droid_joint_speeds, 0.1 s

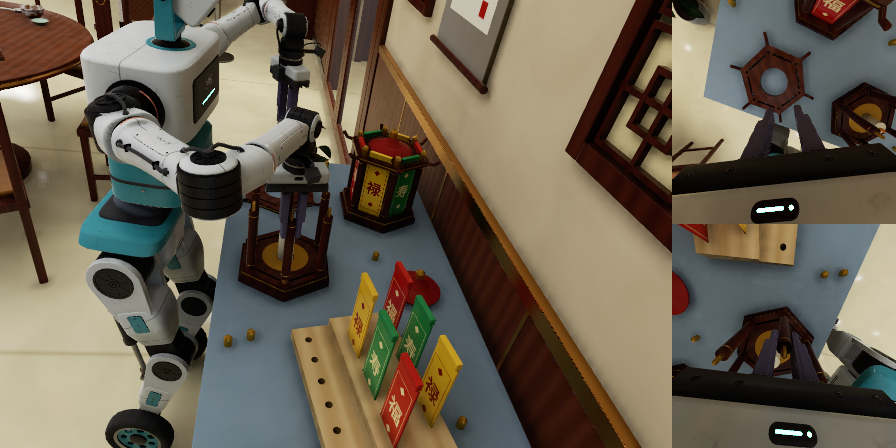R joints 100 46 -97 121 -84 87 -33, 376 -168 196, 0 0 -100, -96 -29 0, 21. L joints 126 67 -105 135 -67 93 -73, 299 250 274, 0 0 -100, 64 -77 0, 35. Torso joints 384. Base. Camera 431 -1027 834, 4 82 -57, 99 5 15

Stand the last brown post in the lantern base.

[-0.05, -0.01, -0.03, 0.00, -0.06, -0.04, 0.01, 1.00, 0.00, 0.00, 0.00, 0.00, 0.00, 0.00, -0.01, 0.72, 0.000, 0.000, 0.000, 0.00]
